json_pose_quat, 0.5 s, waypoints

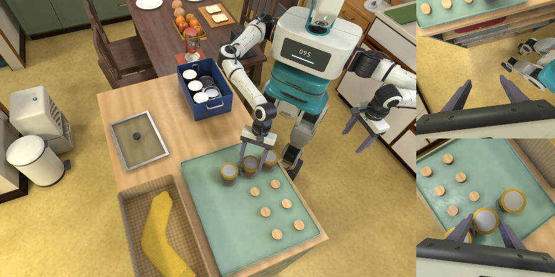R 593 22 90, 28 6 -96, 20 -98 0, 73. L 322 330 178, 0 0 -100, -64 -77 0, 84. Base. Camera 1158 180 1068, -48 -32 -82, -55 83 0
{"right": {"position": [0.593, 0.022, 0.090], "rotation": [0.015, -0.984, -0.101, -0.146], "gripper": 0.073}, "left": {"position": [0.322, 0.330, 0.178], "rotation": [0.002, 0.941, -0.338, -0.002], "gripper": 0.084}, "base": [0.000, 0.000, 0.000]}

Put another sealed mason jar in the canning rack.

{"right": {"position": [0.582, 0.010, 0.198], "rotation": [0.017, -0.981, -0.126, -0.147], "gripper": 0.064}, "left": {"position": [0.322, 0.330, 0.179]}}
